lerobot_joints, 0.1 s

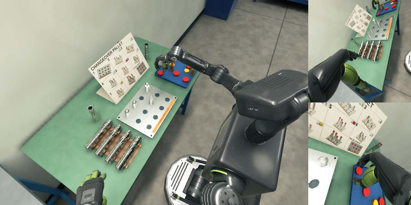R joints 43 46 -25 91 34 -84 35, 575 -382 144, -1 0 -100, 95 -32 0, 40, tips 15 19 124, 24 74 125, 6 75 125, -10 40 66, -22 39 60. L joints 101 91 -72 107 115 -83 -23, 371 386 337, 0 -1 -100, -71 71 -1, 96, tips 15 12 123, 21 -106 124, 4 -106 125, -13 -107 122, -28 -104 102. Torso joints 447. Base. Camera 194 352 977, 28 -48 -83, -86 -50 0
{"right_j1.pos": 43.2, "right_j2.pos": 45.6, "right_j3.pos": -25.3, "right_j4.pos": 91.0, "right_j5.pos": 34.5, "right_j6.pos": -84.2, "right_j7.pos": 34.8, "right_grip.pos": 42, "right_thumb_x.pos": 14.9, "right_thumb_y.pos": 19.1, "right_thumb_z.pos": 124.4, "right_index_x.pos": 23.8, "right_index_y.pos": 74.5, "right_index_z.pos": 125.1, "right_middle_x.pos": 6.3, "right_middle_y.pos": 74.6, "right_middle_z.pos": 125.1, "right_ring_x.pos": -9.8, "right_ring_y.pos": 40.1, "right_ring_z.pos": 65.8, "right_little_x.pos": -21.7, "right_little_y.pos": 38.8, "right_little_z.pos": 59.6, "left_j1.pos": 100.8, "left_j2.pos": 90.6, "left_j3.pos": -71.9, "left_j4.pos": 107.3, "left_j5.pos": 114.8, "left_j6.pos": -83.2, "left_j7.pos": -23.0, "left_grip.pos": 100, "left_thumb_x.pos": 15.0, "left_thumb_y.pos": 12.0, "left_thumb_z.pos": 123.1, "left_index_x.pos": 21.1, "left_index_y.pos": -105.7, "left_index_z.pos": 124.2, "left_middle_x.pos": 4.0, "left_middle_y.pos": -106.2, "left_middle_z.pos": 125.3, "left_ring_x.pos": -12.5, "left_ring_y.pos": -106.9, "left_ring_z.pos": 121.5, "left_little_x.pos": -28.1, "left_little_y.pos": -104.4, "left_little_z.pos": 102.2, "t1.pos": 446.9, "forward.pos": 0.0, "left.pos": 0.0, "turn_left.pos": 0.0}

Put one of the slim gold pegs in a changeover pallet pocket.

{"right_j1.pos": 46.3, "right_j2.pos": 47.5, "right_j3.pos": -25.0, "right_j4.pos": 83.7, "right_j5.pos": 34.5, "right_j6.pos": -82.3, "right_j7.pos": 33.6, "right_grip.pos": 42, "right_thumb_x.pos": 14.7, "right_thumb_y.pos": 18.6, "right_thumb_z.pos": 124.2, "right_index_x.pos": 23.8, "right_index_y.pos": 74.3, "right_index_z.pos": 125.1, "right_middle_x.pos": 6.6, "right_middle_y.pos": 73.7, "right_middle_z.pos": 124.7, "right_ring_x.pos": -9.9, "right_ring_y.pos": 40.2, "right_ring_z.pos": 65.9, "right_little_x.pos": -21.6, "right_little_y.pos": 38.7, "right_little_z.pos": 59.5, "left_j1.pos": 100.7, "left_j2.pos": 90.6, "left_j3.pos": -71.9, "left_j4.pos": 107.4, "left_j5.pos": 114.8, "left_j6.pos": -83.1, "left_j7.pos": -23.1, "left_grip.pos": 100, "left_thumb_x.pos": 15.0, "left_thumb_y.pos": 12.0, "left_thumb_z.pos": 123.1, "left_index_x.pos": 21.1, "left_index_y.pos": -105.6, "left_index_z.pos": 124.2, "left_middle_x.pos": 4.0, "left_middle_y.pos": -106.2, "left_middle_z.pos": 125.3, "left_ring_x.pos": -12.6, "left_ring_y.pos": -106.9, "left_ring_z.pos": 121.5, "left_little_x.pos": -28.2, "left_little_y.pos": -104.4, "left_little_z.pos": 102.2, "t1.pos": 447.9, "forward.pos": 0.0, "left.pos": -0.1, "turn_left.pos": 0.0}
